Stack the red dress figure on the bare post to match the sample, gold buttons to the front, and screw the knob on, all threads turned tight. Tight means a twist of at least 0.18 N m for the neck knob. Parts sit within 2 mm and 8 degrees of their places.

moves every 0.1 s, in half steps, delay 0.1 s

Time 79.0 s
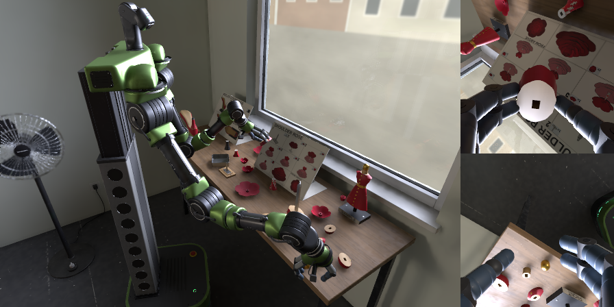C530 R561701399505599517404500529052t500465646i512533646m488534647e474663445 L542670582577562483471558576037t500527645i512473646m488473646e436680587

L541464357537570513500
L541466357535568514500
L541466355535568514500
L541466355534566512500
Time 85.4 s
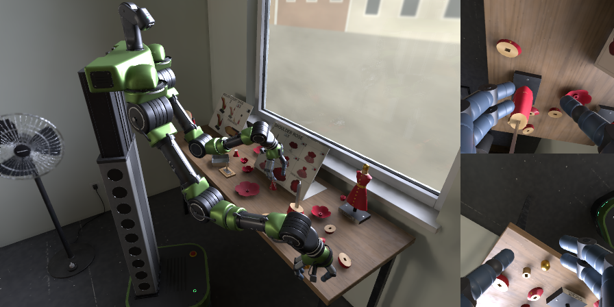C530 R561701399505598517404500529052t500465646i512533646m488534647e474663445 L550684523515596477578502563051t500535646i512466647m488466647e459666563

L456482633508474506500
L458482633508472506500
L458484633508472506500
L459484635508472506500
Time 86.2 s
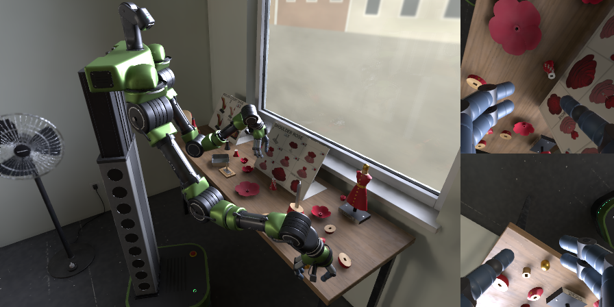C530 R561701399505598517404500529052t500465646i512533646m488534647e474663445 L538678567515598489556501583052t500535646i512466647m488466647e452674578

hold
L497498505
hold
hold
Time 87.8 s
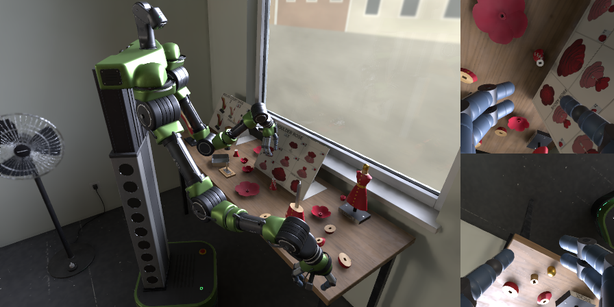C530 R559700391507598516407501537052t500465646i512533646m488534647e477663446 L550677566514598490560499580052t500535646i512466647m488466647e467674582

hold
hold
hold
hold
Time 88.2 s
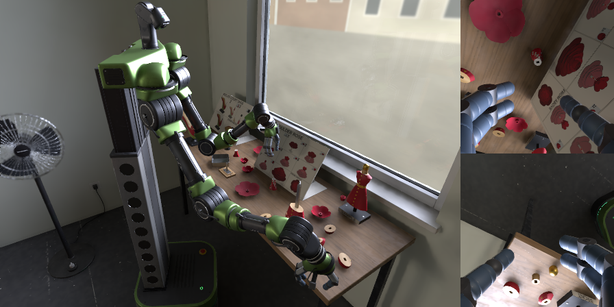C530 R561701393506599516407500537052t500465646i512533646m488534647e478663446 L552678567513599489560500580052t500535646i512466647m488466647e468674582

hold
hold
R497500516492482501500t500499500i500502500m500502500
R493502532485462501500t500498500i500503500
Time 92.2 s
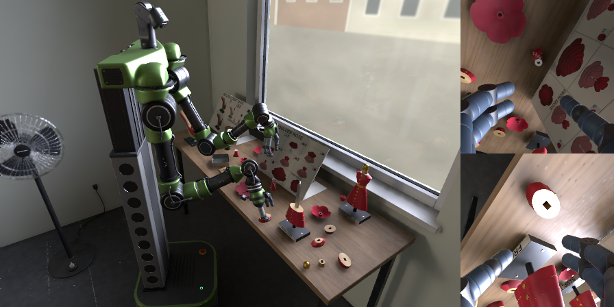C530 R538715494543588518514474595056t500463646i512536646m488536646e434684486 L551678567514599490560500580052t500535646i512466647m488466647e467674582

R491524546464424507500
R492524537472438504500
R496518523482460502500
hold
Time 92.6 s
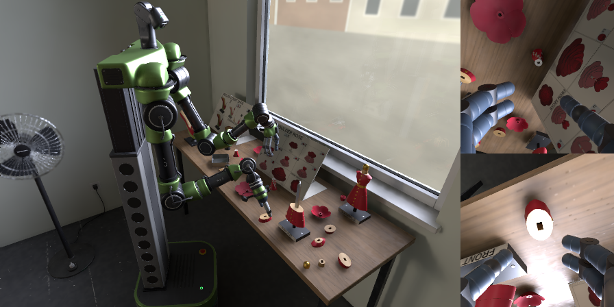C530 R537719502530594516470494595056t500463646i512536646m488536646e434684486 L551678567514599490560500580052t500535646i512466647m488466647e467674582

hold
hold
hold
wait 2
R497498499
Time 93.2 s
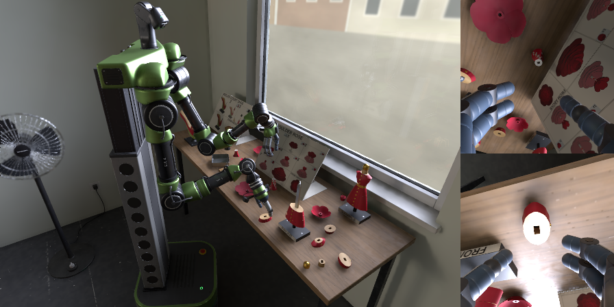C530 R537720503529595515462497592056t500463646i512536646m488536646e433684486 L551678567514599490560500580052t500535646i512466647m488466647e467674582

hold
R499500498
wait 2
R498498501
hold
R496510501
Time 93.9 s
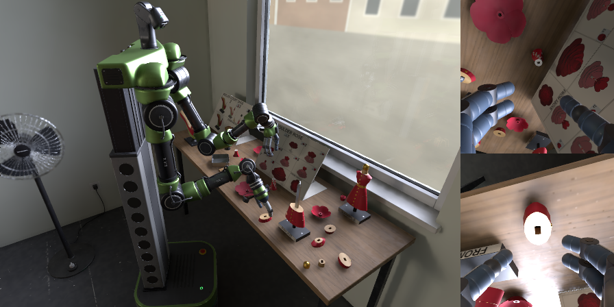C530 R537720503529595515462497592056t500463646i512536646m488536646e433684486 L551678567514599490560500580052t500535646i512466647m488466647e467674582

R494534500
R492552501
R494556500
R496544499
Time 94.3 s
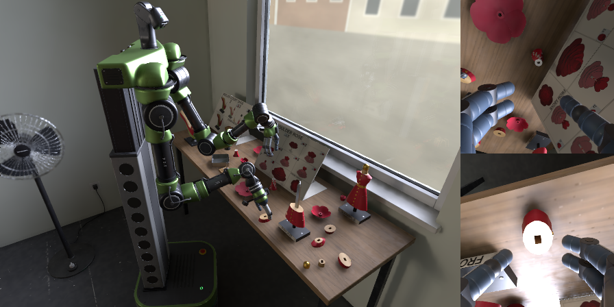C530 R536726503529595515462497592056t500463646i512536646m488536646e432684485 L551678567514599490560500580052t500535646i512466647m488466647e467674582

R497530499
R497516499
hold
hold
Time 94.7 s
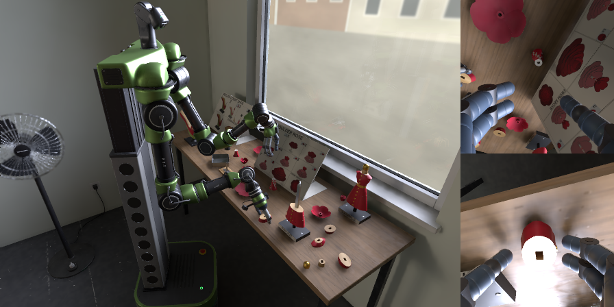C530 R536731503529595515462497592056t500463646i512536646m488536646e431684485 L551678567514599490560500580052t500535646i512466647m488466647e467674582

hold
Rt500509500i500492500m500492500
Rt500512500i500488500m500488500
Rt500512500i500488500m500488500
Rt500506500i500489500m500489500
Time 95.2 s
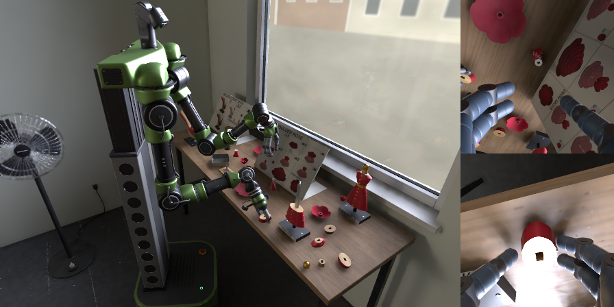C530 R536731503529595515462497592039t500471646i512528646m488528647e431684485 L551678567514599490560500580052t500535646i512466647m488466647e467674582

Rt500501500i500499500m500499500
Rt500506498i500498499m500497499
R498500501t500513496i500495498m500494498
Rt500516494i500490497m500490497
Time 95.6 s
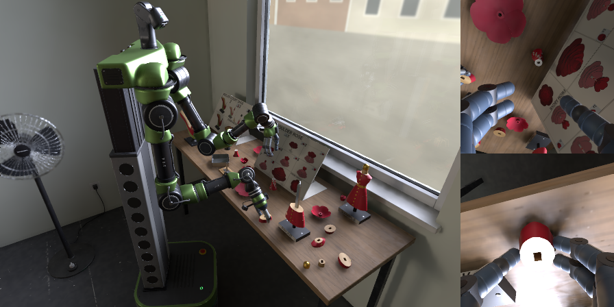C530 R536731503529595515462497592035t500474646i512526647m488525647e431684485 L551678567514599490560500580052t500535646i512466647m488466647e467674582

Rm500489497
Rt500514496i500488497m500488497
hold
hold
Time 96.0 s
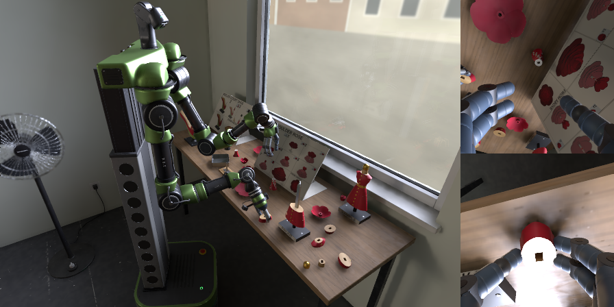C530 R536731503529595515462497592033t500476645i512526646m488525647e431684485 L551678567514599490560500580052t500535646i512466647m488466647e467674582

R500486500510516498500 L482502528502490499500
R502472499520534497500 L467508556504480499500
R504456499533554497500 L447514594506468498500
R504448499541568496500 L433518616508460497500
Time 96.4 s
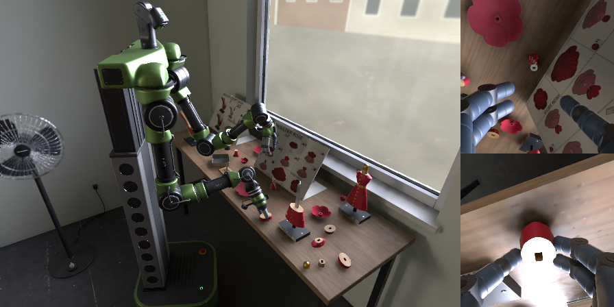C530 R536729503532593518472491596033t500475645i512525646m488525647e431684485 L548678573515599492555499584052t500535646i512466647m488466647e466675583

R505446496547578496500 L425520629509456497500
R505446496550582497500 L425522633512454498500
R507448495550582497500 L425522633512452498500
R508448497551580494500 L425522633513450500500
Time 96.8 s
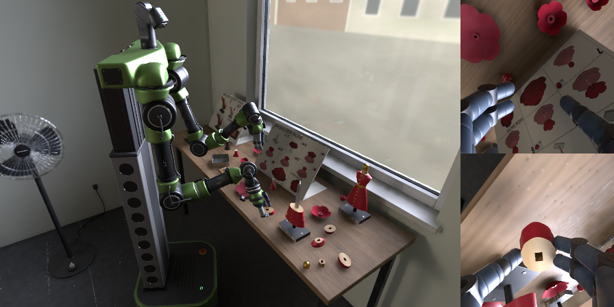C530 R538720502545586525515465592033t500475645i512525646m488525647e433684486 L537682595518598501532494595052t500535646i512466647m488466647e455680590

R508450497551580494500 L426522635511450500500
R508450497551580494500 L424522636511450500500
R508448497551580494500 L424522636511448500500
R508446497552580492500 L423520634511448502500
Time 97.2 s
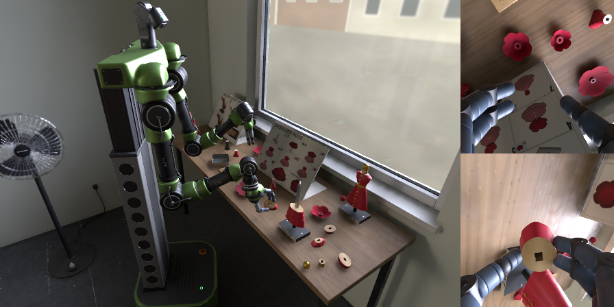C530 R540711502560576524551440562033t500475645i512525646m488525647e434684486 L525686618517598511503488599052t500535646i512466647m488466647e446682595

R508446497552580492500 L423520634510446503500
R509446497553580494500 L423520634510446503500
R511444496554580496500 L423522634510446503500
R511442496552580498500 L425522633510446505500
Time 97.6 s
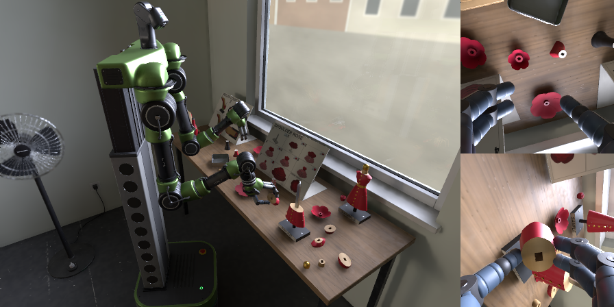C530 R542702501573567514566425512033t500475645i512525646m488525647e433684486 L513689641511597520473483595052t500535646i512466647m488466647e440683598

R511440496554580502500 L425522633510444505500
R511438496553580504500 L425522633510444505500
R513436495553580506500 L423522634510444503500
R515434495552580509500 L423522634510444503500
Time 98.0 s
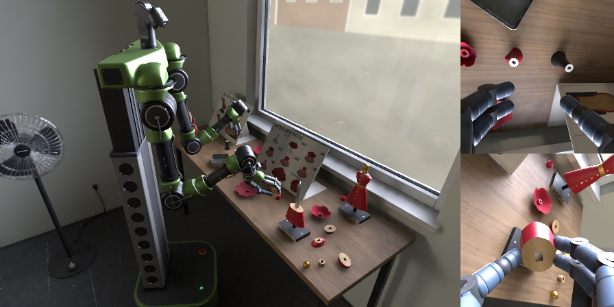C530 R544692500576565498559430459033t500475645i512525646m488525647e436684486 L501693664501596527445478580052t500535646i512466647m488466647e440683602

R516432492553578513500 L421522635510444503500
R518430491552578515500 L421522635510444503500
R519428489553578517500 L421522635509444501500
R521428488552580520500 L420522633509444501500
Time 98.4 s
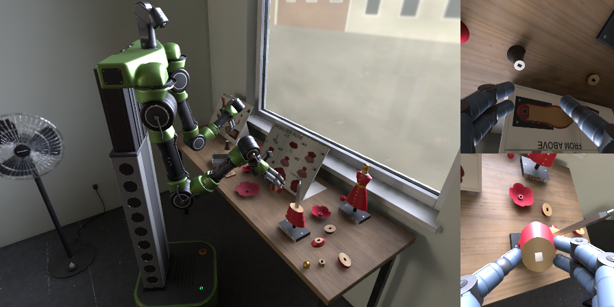C530 R547680499567573485533453418033t500475645i512525646m488525647e445683487 L488697688491595530422474557052t500535646i512466647m488466647e444682609

R522428486551578522500 L418524632509444501500
R524430485549578525500 L415524631511444500500
R526434482549578529500 L415524631510442498500
R529438479548578532500 L413524629512442498500
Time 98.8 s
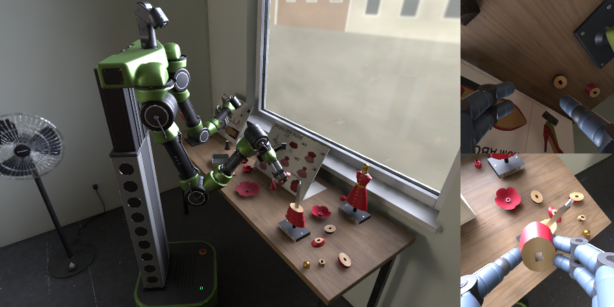C530 R551669497549585482495482402033t500475645i512525646m488525647e460680487 L475702710481594529408472528052t500535646i512466647m488466647e449678622

R534444475546576534500 L411526626511442496500
R537452472546574539500 L408530622512442493500
R540462469545572543500 L405532615513440489500
R543474465543570548500t500513497m500487496 L403534607514440484500
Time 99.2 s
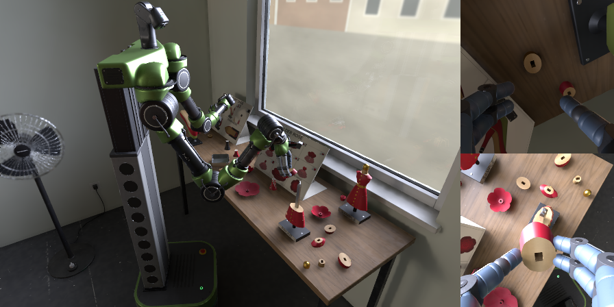C530 R556660493523597491453503412033t500475645i512525646m488525647e478673485 L460707732473593527404474493052t500535646i512466647m488466647e452670640

R548486461542566553500 L395540597515440477500
R550498461542562557500 L391546586518440472500
R547506464536552553500 L395550563518448468500
R538510469528538543500 L412546538516458469500
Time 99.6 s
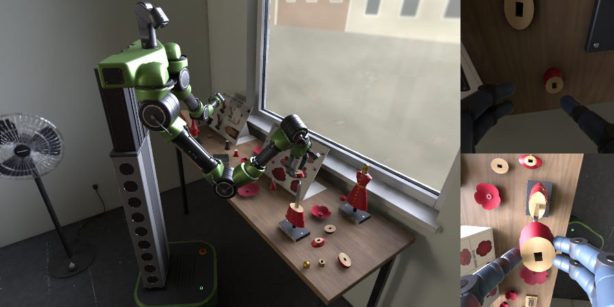C530 R564658487492599513422502437033t500475646i512525646m488524646e491664478 L443715749476594525410489458052t500535646i512466647m488466647e448658658

R522510479518524526500 L442532517513474476500
L470514506
R502502495503504503500
hold
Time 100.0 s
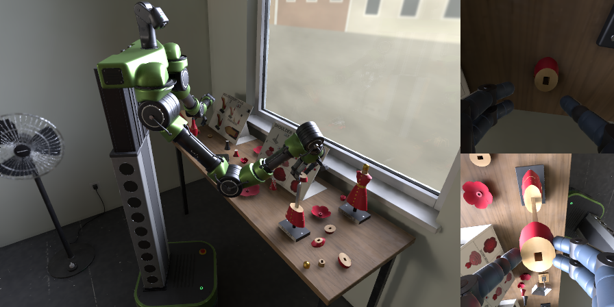C530 R568660485480595526415496448033t500475646i512525646m488524646e497659474 L434720753484595528417503445052t500535646i512466647m488466647e441655663

hold
hold
hold
L499496496
R496500495 L498496494
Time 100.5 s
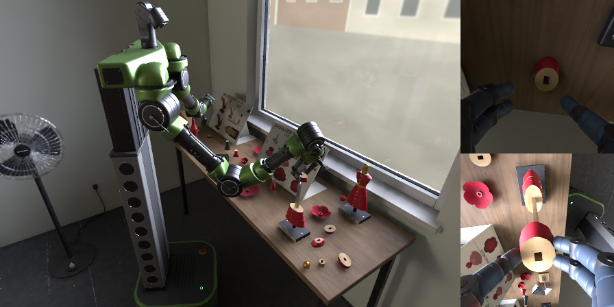C530 R568660485479594526415496448033t500475646i512525646m488524646e497658474 L434720753484595529417503445052t500535646i512466647m488466647e441655663

L500496494
hold
L499498496
hold
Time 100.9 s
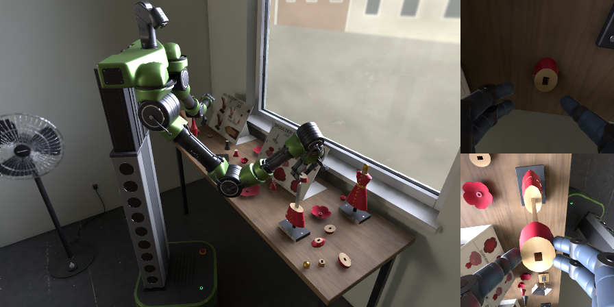C530 R568660484480594526415496448033t500475646i512525646m488524646e497659474 L434720753484595529417503445052t500535646i512466647m488466647e441655662

hold
R497506497 L489522493500502500500
R494514496499502498500 L481544488501504502500
R494524496 L480556486
R495530498 L487550492500502500500
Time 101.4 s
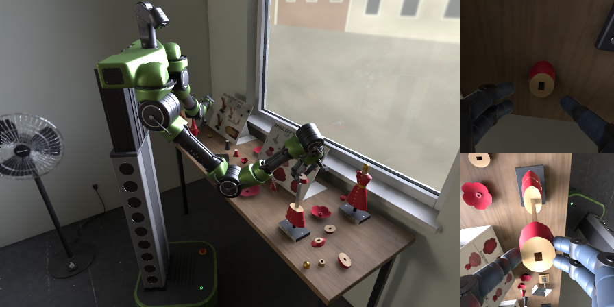C530 R567661484480595525414496449033t500475646i512525646m488524646e496659474 L433725752484594529416502446052t500535646i512466647m488466647e440656662

R497534499 L495534498
R497542499 L497520499t500495500i500504500m500504500
R499562498 L499510496t500488500i500512500m500512500
R497586497 Lt500488500i500512500m500512500
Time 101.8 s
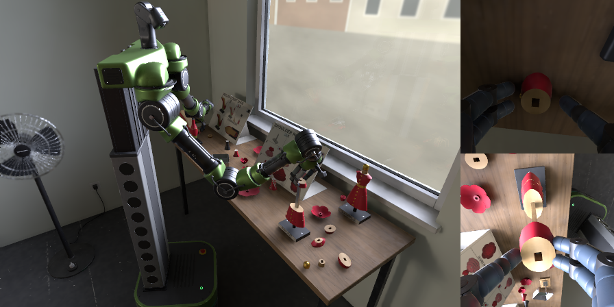C530 R567668484480595525414496449033t500475646i512525646m488524646e493662474 L432731751484595529416502446048t500533646i512468647m488468647e440655663

R497604497 Lt500488500i500512500m500512500
R497610497 Lt500494500i500505500m500505500
R497612499 Lt500497499i500502499m500502499
R497606499 Lt500492497i500506498m500506498
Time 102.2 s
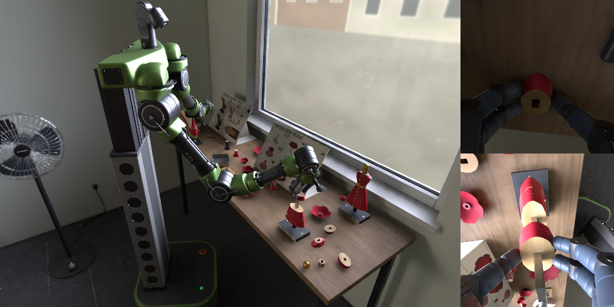C530 R567685484480595526414496449033t500475646i512525646m488524646e487667475 L432731751484594529416503446029t500523646i512476647m488477647e440655663

R497578499 Lt500487495i500510497m500510497
R499546496 Lt500486495i500512497m500512497
Lt500486495m500512496
hold
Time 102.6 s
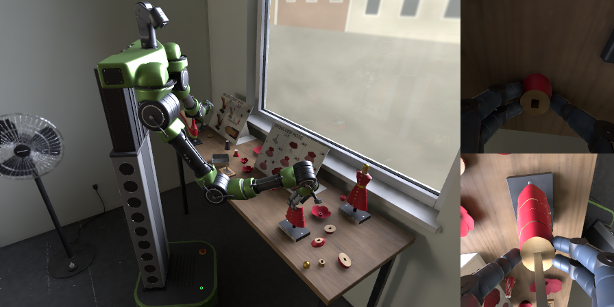C530 R567698484480595526414496449033t500475646i512525646m488524646e482670476 L432731751484595529416503446028t500521645i512476646m488477647e440655663

R497500499
hold
hold
Rt500507498i500494498m500494498 L518478491490512512500
Rt500499500i500499500m500499500 L540456481477526525500
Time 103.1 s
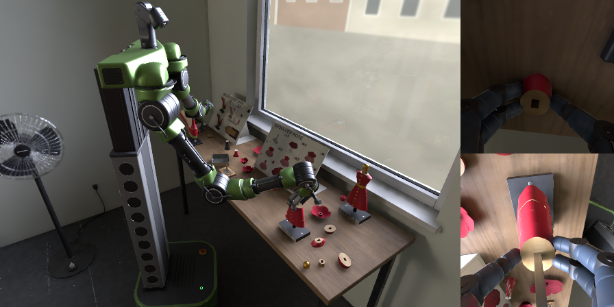C530 R567698484481595526414496449033t500475646i512525646m488524646e482670476 L432731751484595529416502446027t500521645i512476646m488477646e440655663

Rt500498500i500502500m500502500 L569430462467542539500t500489496i500510497m500510497
Rt500498500i500503500m500503500 L586416439461554546500t500490497i500509498m500509498
Rt500497500i500504500m500504500 L594418419464558543500t500489496i500510497m500510497
R500496494t500492500i500508500m500508500 L592424407471556536500t500487496i500511497m500511497
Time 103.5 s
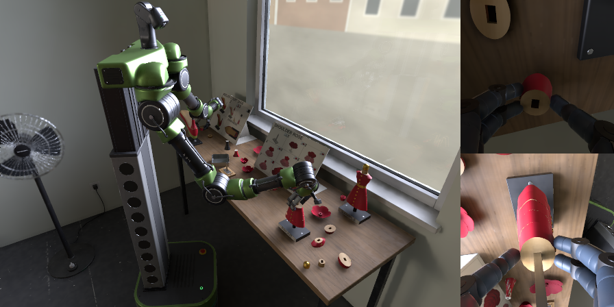C530 R567698484480595525414496449038t500472646i512527646m488527647e482670476 L443720744469594517408475471028t500522645i512477646m488477647e448656660

R510480475 L582436398480554526500t500486495m500512496
R524460453 L578442391483552519500
R541438426 L575446384488552513500
R546426405498502501500t500497500i500503500m500503500 L577446377489554510500
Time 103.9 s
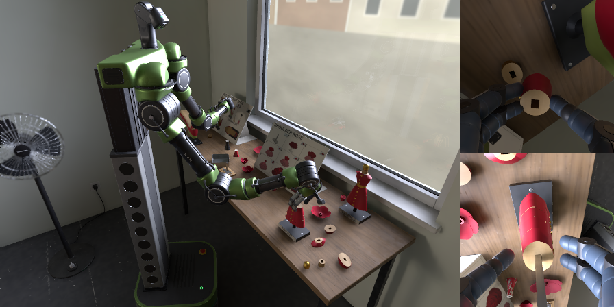C530 R570694480480595526414496449052t500465646i512534646m488533647e484668475 L457709727460590518409459505027t500521645i512477646m488477646e453667643

R519438393497512499500m500503500 L577448370492556507500
R476464392495524498500 L574450365492558503500
R430494395495536498500 L571452362494558500500
R402512399495544498500 L569454360495558498500
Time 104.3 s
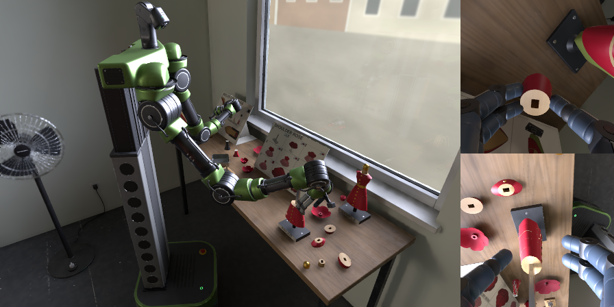C530 R572686462483595525410496456056t500462646i512536646m488536646e490663467 L470701705464590526417457536027t500521645i512477646m488477646e450677623

R387522405493546498500 L569456360497556497500
R382530409492548496500 L571458360496558495500
R381532413491548499500 L571460360496558495500
R380534416493548498500 L571462360495558493500
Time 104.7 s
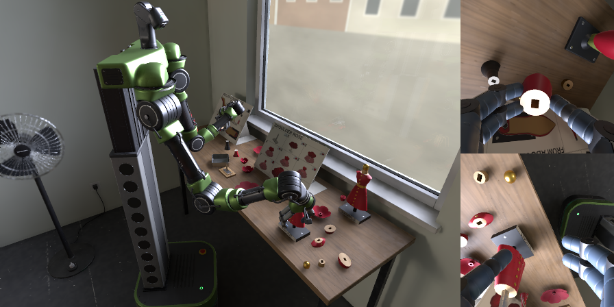C530 R553689446492596525402497483057t500462646i512536646m488536646e474672465 L482693682476591535433459562027t500521645i512477646m488477646e443682607

R381534418493548498500 L568462359495558491500
R379534418491548499500 L566462359495558491500
R379534418491548499500 L565462357496558489500
R382534419491548499500 L564464358496556489500
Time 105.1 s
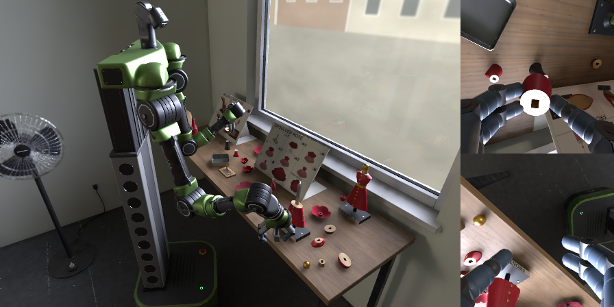C530 R533695433500597522401498511057t500462646i512536646m488536646e457679468 L494687657492592539456462581027t500521645i512477646m488477646e435684599

R394530430491542499500 L564464358494556489500
R414524444491534499500 L564466358494556489500
R445514465494522500500 L565466357492556490500
L565466357492554490500
